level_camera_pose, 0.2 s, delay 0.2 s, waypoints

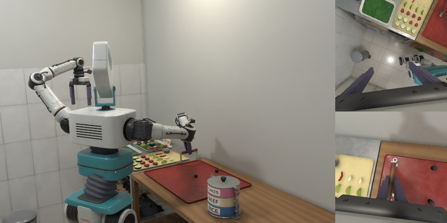R 124 641 2112, 17 95 26, 51 14 -85, 17. L -561 283 2068, 0 100 0, 87 0 -49, 128. Base. Camera 1568, -1 17 99, 100 3 0
R531660778517595526551514415017 L360571767500600500587500451128 B500500500

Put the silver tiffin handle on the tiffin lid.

R533653767514595527559513421000
